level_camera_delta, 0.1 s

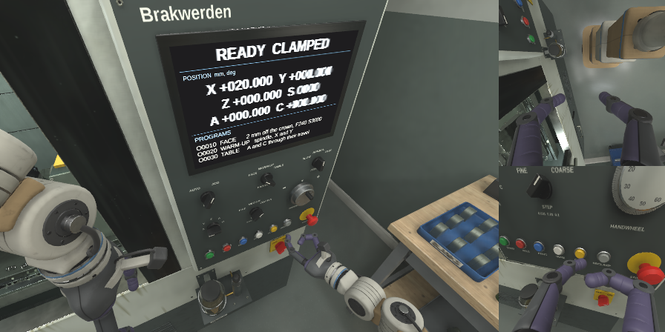R 125 601 370, -59 23 78, 80 1 60, 0, tips 0 -1 146, 0 11 108. L -191 396 122, 0 100 0, 27 0 -96, 52, tips 0 35 146, 0 -34 147. Base. Head -15 40. Camera 1627, 0 64 77, 100 0 0

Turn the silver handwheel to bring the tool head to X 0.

R536459502505481505500t500500499i500501501 L501500501t500500500i500499500 B500500500
